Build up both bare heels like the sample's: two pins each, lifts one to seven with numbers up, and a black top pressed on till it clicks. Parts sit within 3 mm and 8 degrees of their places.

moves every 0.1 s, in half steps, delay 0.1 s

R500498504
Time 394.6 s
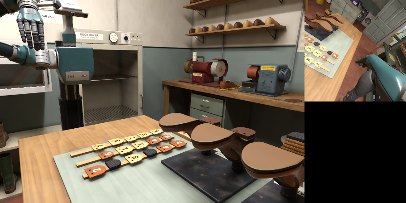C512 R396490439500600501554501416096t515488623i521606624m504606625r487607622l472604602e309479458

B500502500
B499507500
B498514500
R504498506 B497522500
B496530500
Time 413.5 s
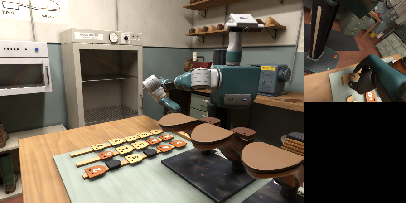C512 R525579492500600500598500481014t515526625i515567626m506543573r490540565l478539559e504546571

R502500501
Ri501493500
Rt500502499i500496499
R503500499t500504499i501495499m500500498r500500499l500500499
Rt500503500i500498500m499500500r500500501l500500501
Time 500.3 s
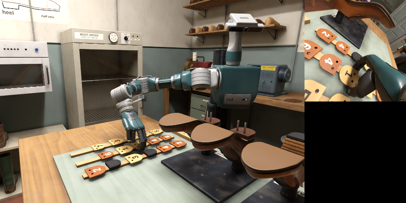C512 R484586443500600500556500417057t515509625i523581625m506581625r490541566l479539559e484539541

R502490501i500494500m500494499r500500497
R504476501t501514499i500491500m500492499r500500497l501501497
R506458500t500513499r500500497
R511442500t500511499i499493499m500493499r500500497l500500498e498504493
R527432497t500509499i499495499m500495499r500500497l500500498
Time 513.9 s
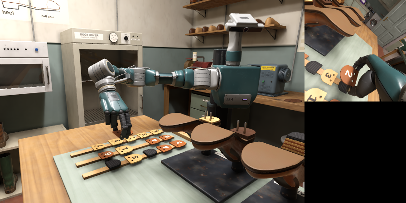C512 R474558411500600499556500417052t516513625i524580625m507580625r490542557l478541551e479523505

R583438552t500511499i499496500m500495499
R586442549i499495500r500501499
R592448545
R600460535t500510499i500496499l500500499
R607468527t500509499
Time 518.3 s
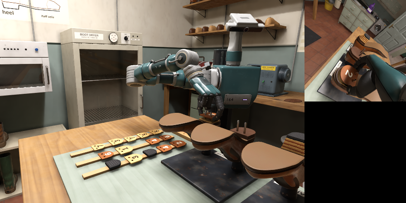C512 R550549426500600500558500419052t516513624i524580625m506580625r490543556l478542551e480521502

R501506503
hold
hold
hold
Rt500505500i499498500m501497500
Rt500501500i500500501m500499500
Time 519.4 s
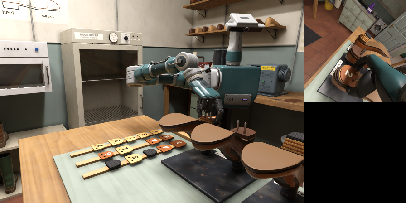C512 R550551426500600500558500419057t515511624i523582626m506582625r490543556l478542551e479522502

Rr500498503
Rm500501500r500497505l500498505
Rr500499506l500499504
R499488497r500499505
R493472495r500500504l500500502
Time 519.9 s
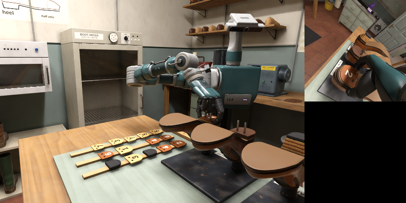C512 R549551426500600500558500419062t515508624i524585626m506585625r490540562l478540556e479522502

R481454493
R463440495r500500502l501500502
R440448506
R419476523500502500500l500500502
R406496536l500500501
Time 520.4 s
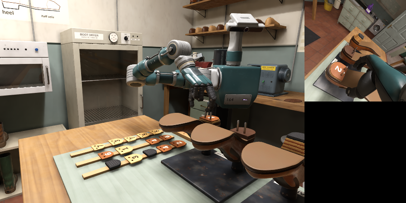C512 R539540426500600500558500419062t515508624i524585626m506585625r490540566l479540558e479521503

R402504540
R403508539499500502500
R403516537
R407524534
R407532532e511530551
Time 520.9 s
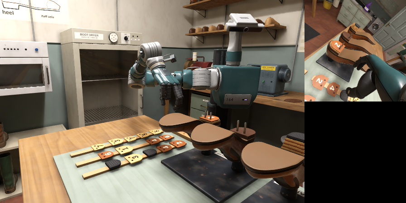C512 R513542435500600499558499418062t515508624i524585626m506585625r490540566l479540559e479527524

R408538530e510530542
R409542528e511524540
R411548527501502503500
R412548525
R412548525
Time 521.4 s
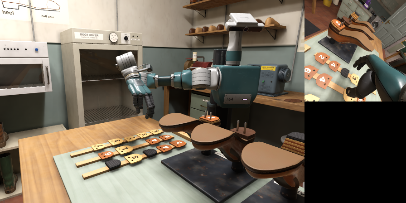C512 R488553443500600500557500418062t515508624i524585626m506585625r490540566l479540559e482533535

R411548527
R411550527
R414550526e500504500
R424554521e498506493
R443560515e498506493
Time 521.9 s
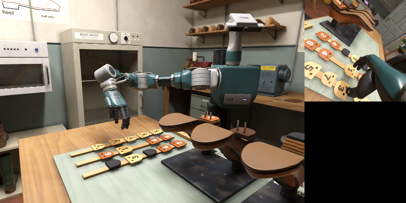C512 R464567450500600500557500418062t515508624i524585626m506585625r490540566l479540559e483533539

R467560509
R488552504
R497534501
R502516501
hold
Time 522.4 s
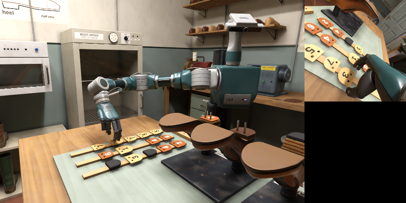C512 R457580452500600500557500418062t515508624i524585626m506585625r490540566l479540559e483534538

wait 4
R503496499
hold
hold
hold
R504516500
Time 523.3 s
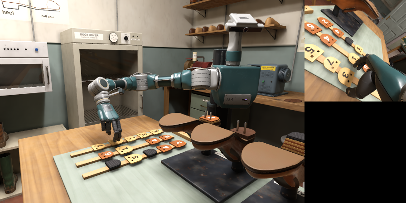C512 R457580451500600500557500418062t515508624i524585626m506585625r490540566l479540559e483534538

R506532500
R506532500
R504520501
hold
R502502501
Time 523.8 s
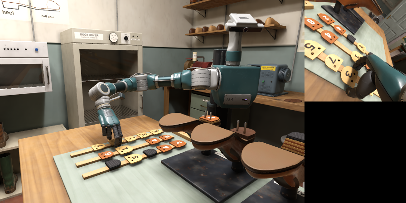C512 R458586451500600500557500418062t515508624i524585626m506585625r490540566l479540559e483534538

hold
hold
Rt500503500i500498500m501497500
Rt500505500i500496500m501495500
Ri500496500m500495500
Rt499505500i500495500m500496500
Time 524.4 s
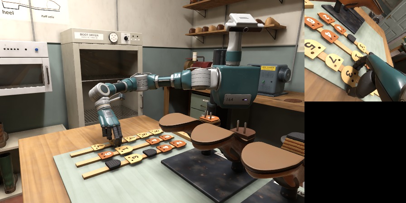C512 R458586451500600500557500418056t516511624i523582626m507581625r490540566l479540559e483534538

Rt500503500i500499500m500499500
Rt500508499i500497499m500496499r500500498l500500499
Rt501513498i500495499m500494498r500500497l500500497
Rt501514498i500494499m500493498l501500497
R502496501t501514499i499492500m500491499r500500497
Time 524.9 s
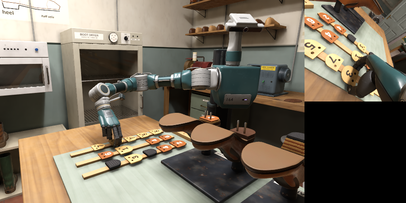C512 R458586451500600500557500418050t516515624i524580625m506579625r490540564l478540557e483534538

R502482501r500500497l501501498
R506464502l500500498
R518444498t500512499i500495500m499494499r500500497l500500498
R532432495t500509499i500497499m499496499l500500498
R556430487t500507499i500498499m500497499r499501497l500501498e501502503
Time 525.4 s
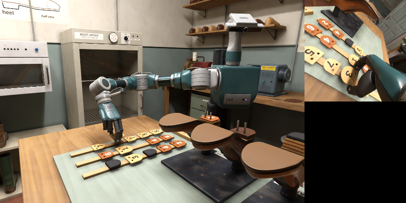C512 R460578451500600500557500418050t516514625i523579626m506578625r491540560l479540554e483534539

R578436480t500505499r499501499e501504503
R590438476i500498500r499502500l500501500e500500500
R594438477t500509499i500496500m500495499e498494495
R594436475501502498500t500513499i500495500m500494499r500501499e495494485
R594438475t500514499r500501498l500500499e492494476
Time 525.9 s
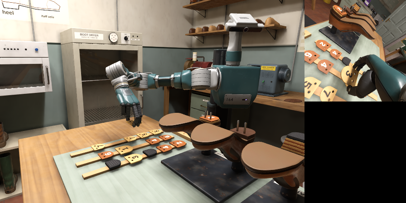C512 R481561445499600500557500418050t515514624i524579625m506579625r490542559l478541553e483533539

R593438475t501512499
R592440476t501510499r500501498l500500498
R597444474t501508499i499496500m499495499
R600450471t500507499i499497500
R602462467m500496499l501500501
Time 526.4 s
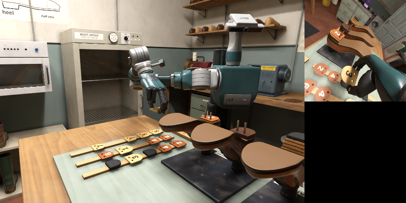C512 R506545438499600500556501417050t516514624i524579626m506579625r490543556l478541551e481530530

R602472465r500500501
R596482465t500509499i500496499m500495499
R586490468t500510499
R569496474r500500499l500500499
R551498483i500496500
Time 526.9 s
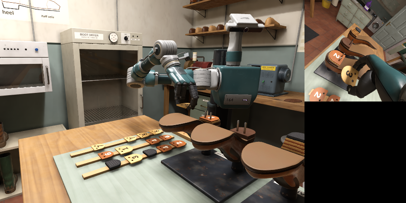C512 R530540429499600500556501417050t516514624i523579625m506579625r490543557l479541552e479524513

R529498491m500494499
R511498500498500499500
hold
hold
hold
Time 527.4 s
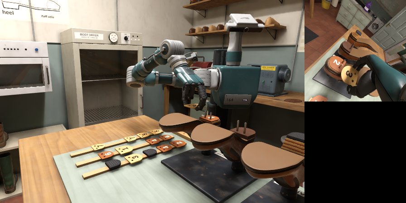C512 R535540427500600500556500417050t515514624i524579625m506579625r490543556l478541551e479523508

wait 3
R501500503
Rt500509499m500495499
hold
hold
R519500501
R534502500500498500500
R549504501
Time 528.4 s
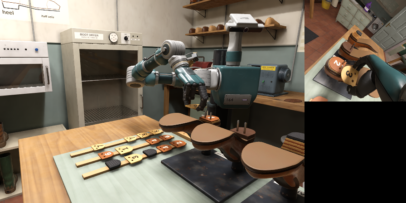C512 R537540427500600500556500417050t515514624i524579625m506579625r490543556l478541551e479523508

R555504501500498500500e505488476
R553504500500498500500e503488475
R545504500e503490480
R529506502500498500500
R516504502
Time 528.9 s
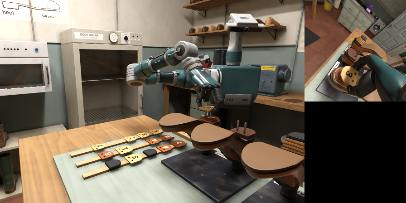C512 R549542426500600500558500418050t515514624i524579625m506579625r490543556l478541551e480520500

R508506503
R504510501
R504510501
R503510503
hold
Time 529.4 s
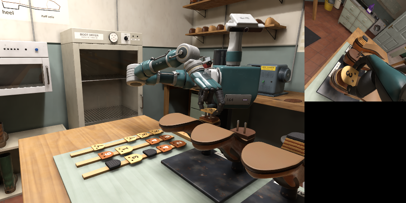C512 R550544426500600500558500419050t515514624i524579625m506579625r490543556l478541551e480520500

hold
R502498501
hold
R502500501
R502512501
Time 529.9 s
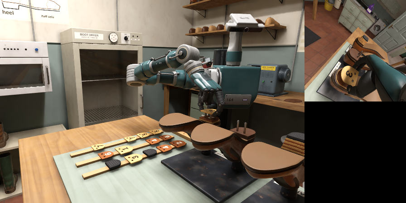C512 R550544426500600500558500419050t515514624i524579625m506579625r490543556l478541551e480520500

R501524503
R501526503
R501520503
R503512503
R503504503
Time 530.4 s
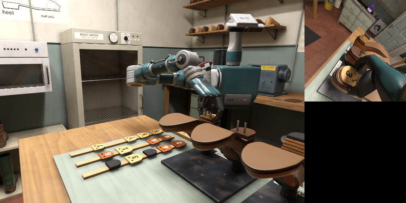C512 R550550426500600500558500419050t515514624i524579625m506579625r490543556l478541551e480521501

hold
hold
Rt500504500i500498500m500498500
Rt500501500i500501500m500499500
Rt500499500m500501500
Rt500498500i500502500m500502500
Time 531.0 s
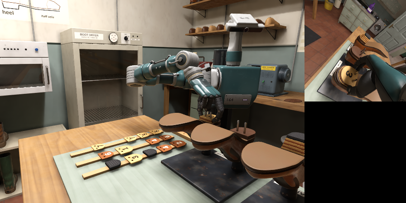C512 R550550426500600500558500419052t515513624i524580625m506579625r490543556l478541551e480521502

Rt500498500i500502500m500502500
Rt500497500i500503500m500503500
Ri500503500m500504500
Rm500503500r500499504l501498502
Rl500498505
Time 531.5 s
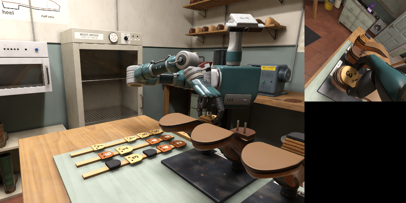C512 R550550426500600500558500419059t515510624i524583625m506584625r490543556l478541551e480521502

Rr500498507l500499504
R498488499l500500503
R491470495r500499505l500501503
R475454497r500500502
R456448509r500500502l500500502
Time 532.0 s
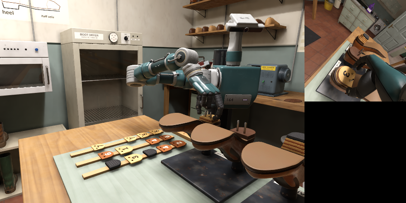C512 R548546425500600500558500419060t515509624i524584625m506584625r490540565l478540557e480521501

R435460527
R420482549
R412508559500502500500l501500501
R411528557
R419550540
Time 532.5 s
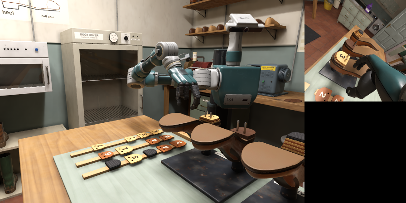C512 R528541436500600500557499418060t515509624i524584625m506584625r490540566l479540559e479525517

R431574519l500499501e513530569
R445590503e512520549
R457600490499502502500e510510538
R469600486e506498519
R481594489e503500514
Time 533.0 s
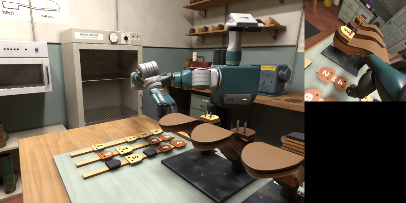C512 R512563438500600500557500418060t515509624i524584625m506584625r490540566l479539560e481531534

R489582494
R497560497
R500538500
R502516501
hold
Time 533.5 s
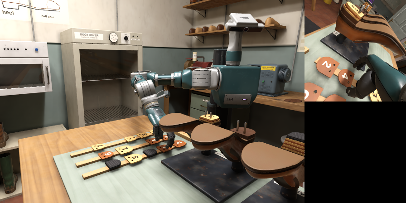C512 R510580437500600500557500418060t515509624i524584625m506584625r490540566l479539560e482531535

hold
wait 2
R502514501
R500530500
R499532502
R502520501
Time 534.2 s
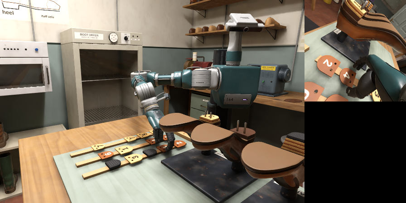C512 R510583437500600500557500418060t515509624i524584625m506584625r490540566l479539560e482530535

R504510501
hold
hold
hold
Rt500505500i500495500m500495500
R502498501
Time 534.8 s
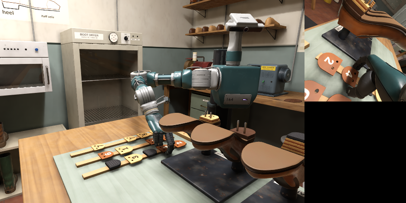C512 R510586437500600500557500418060t515509624i524584625m506584625r490540566l479539560e482530535

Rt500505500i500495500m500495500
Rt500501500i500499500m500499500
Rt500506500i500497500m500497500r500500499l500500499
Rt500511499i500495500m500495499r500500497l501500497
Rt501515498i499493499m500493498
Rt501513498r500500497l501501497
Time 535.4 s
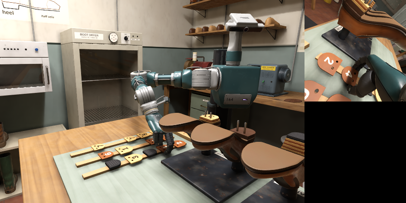C512 R510586437500600500557500418049t515515624i524578626m506579626r490540565l479539559e482530535

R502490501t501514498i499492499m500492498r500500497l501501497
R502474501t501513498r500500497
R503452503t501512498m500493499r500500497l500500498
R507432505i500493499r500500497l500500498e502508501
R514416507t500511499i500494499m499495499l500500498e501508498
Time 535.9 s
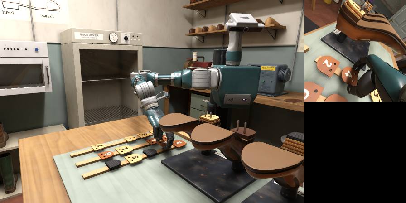C512 R510579437500600500557500418047t515515624i523577625m507578625r490540560l479540554e482530536

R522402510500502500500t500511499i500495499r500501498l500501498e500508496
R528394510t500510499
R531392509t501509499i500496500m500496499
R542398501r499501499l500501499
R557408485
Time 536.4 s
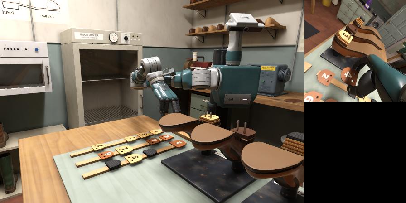C512 R516553439500600499556500417048t515515624i524577625m506578625r491541557l479541552e481531533

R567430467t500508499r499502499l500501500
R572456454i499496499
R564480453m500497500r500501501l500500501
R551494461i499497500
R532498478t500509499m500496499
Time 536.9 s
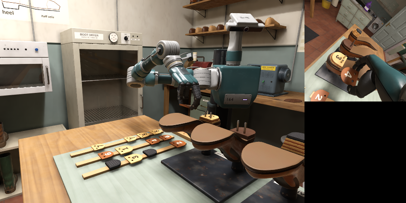C512 R531540430499600500556500417048t515515624i523577625m506578625r490543557l478542552e479524513

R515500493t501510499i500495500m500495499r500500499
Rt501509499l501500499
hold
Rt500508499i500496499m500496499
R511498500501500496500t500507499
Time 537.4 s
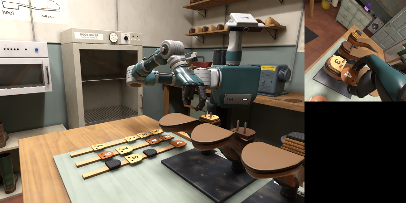C512 R535540427500600500556500417048t515515624i524577626m506578625r490542557l479542551e479522509

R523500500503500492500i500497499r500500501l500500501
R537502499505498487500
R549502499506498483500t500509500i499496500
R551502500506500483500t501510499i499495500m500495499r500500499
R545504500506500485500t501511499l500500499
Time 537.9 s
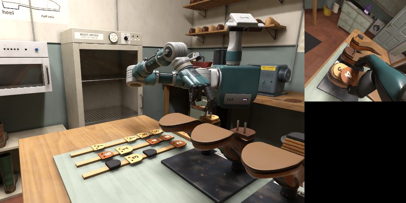C512 R543541426510599504556497417048t515515624i524577625m506578625r490542558l478542552e479522506

R533504502503500486500r500501499
R521504501501500492500t500509499i500496499m500496499r500501499
R512504502501500496500t500508499
R506508502t499505500r500500501l501500501
R504510501t499503500i500501501m500496500r500499502l501499502
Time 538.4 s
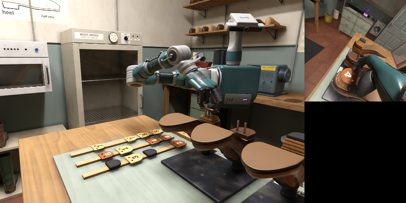C512 R550542426518598507556495417045t516516624i523574625m506579625r490543556l478542551e479522504

R502510501t499502500i500502501m500497500r500499503
R502506501t500502500r500499503l500499503
R501504503t500501500i500502500r500499503
Rr500499503l500499503
hold
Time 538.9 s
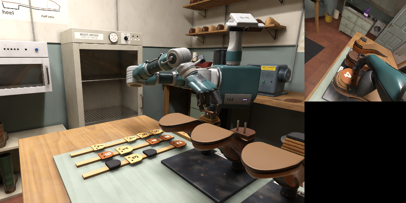C512 R550544426518598507556495417048t515515625i523576626m506579626r490541561l478540555e479522504

Rr500499502l501499502
R502492501
R501480503t500503500i500499500
R492476504t500504500m500496499
R475480504r500501499l500501499
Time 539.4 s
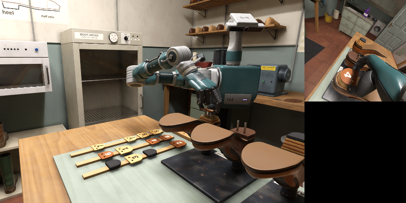C512 R549542426518598507556495417048t515515625i523576625m506579626r490540563l479539557e479522504

R458488504m500497499
R445492503
R447496504t500503500
R458496504r500499501l500500501
R473498503m500498500
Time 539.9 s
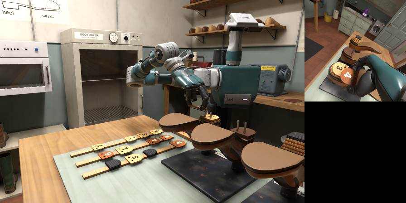C512 R537539427518598507556495417048t515515625i523576625m506579625r490541562l479540556e479523509

R489498502499500502500t500502499
Rr500500501
Rl501499501
Rt500504500m500496499
R496500505t500506500i500499500r500500499l500500499
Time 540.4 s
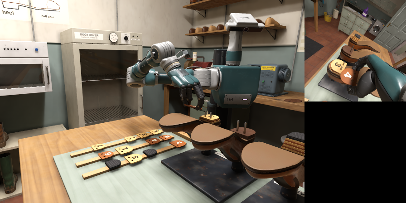C512 R534539427518598506556495417048t515514624i523576625m506579626r490540564l479539558e479523511

R483500511r500501498
R465500519r500500497l500500498
R449500528501500498500t500504500r500501498l500500498
R437510532501500496500t499503500m500497500l500500499e503518550
R430526534503498492500t499502500i500501500r499500501
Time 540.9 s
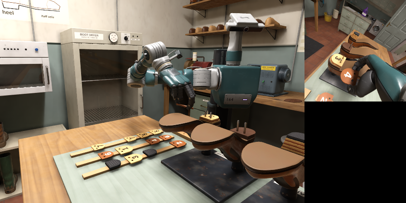C512 R525540431519598506556495417047t515515625i523575625m506579626r490541561l478539555e479525516

R436546528503498491500l501500501
R450564520503498491500
R466580511505498491500r500500502l501500502
R479588505503498491500t500502500
R487590501503500492500l500500501
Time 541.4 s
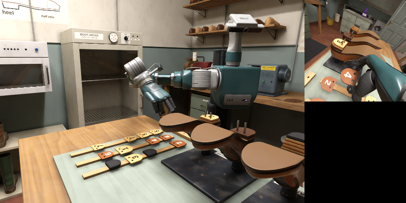C512 R512556437527596511557493418048t515515625i523576625m506579626r490541563l479539557e480528528

R489588500502500494500
R491580501m500498499
R496570500l500500501
R499556502500500500500r500500501
R502540501t501504500m500497500
